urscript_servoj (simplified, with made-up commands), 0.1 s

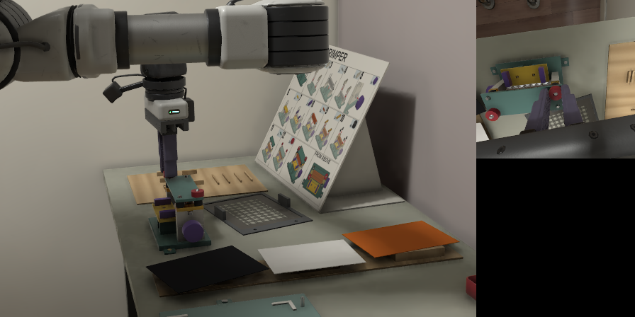R joints 7 90 -95 126 -93 85 -73, 452 323 823, 0 1 -100, -22 98 1, 18. Torso joints 599. Base. Camera 429 -958 1191, 11 96 -27, 99 -12 -3
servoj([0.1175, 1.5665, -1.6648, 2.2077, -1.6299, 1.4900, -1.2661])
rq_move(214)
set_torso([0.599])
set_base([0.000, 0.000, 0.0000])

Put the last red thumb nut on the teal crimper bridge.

servoj([0.1217, 1.5335, -1.6582, 2.2039, -1.6496, 1.5148, -0.7344])
rq_move(234)
set_torso([0.602])
set_base([0.000, 0.000, -0.0001])
